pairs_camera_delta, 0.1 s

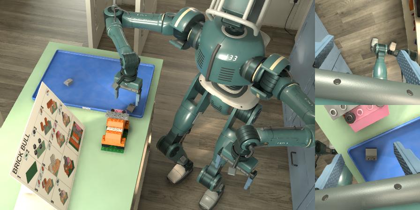R -131 -26 1656, -10 71 70, -93 -31 18, 86. L 257 239 1322, -8 67 74, -74 -53 41, 110. Base. Camera 1335, 8 -67 -74

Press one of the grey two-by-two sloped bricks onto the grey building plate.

R: position x=+11 y=-4 z=+41 rotation rx=-2.3 ry=+4.3 rz=+5.7 grip=-36 | L: position x=+0 y=+0 z=+0 | base forward=+0 left=+0 turn_left=+0.0
